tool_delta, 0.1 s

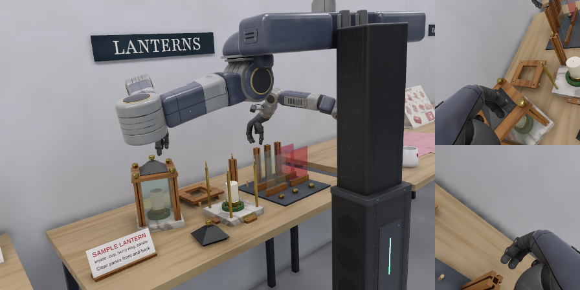R 149 379 1606, 1 100 0, -61 0 79, 39, tips 15 20 125, 23 73 125, 7 73 125, -10 40 66, -21 39 59. L -203 265 1126, 1 100 0, -3 0 -100, 62, tips 15 -8 125, 24 -85 125, 6 -85 126, -10 -40 66, -21 -39 60. Base. Camera 591, -2 23 97, 100 8 0

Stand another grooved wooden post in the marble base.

R500500505500500500501t500500500i500501500r500500500l501500500 L500500500500500500499t500501500i500500500m500500500r500500500l500500499 B500500500
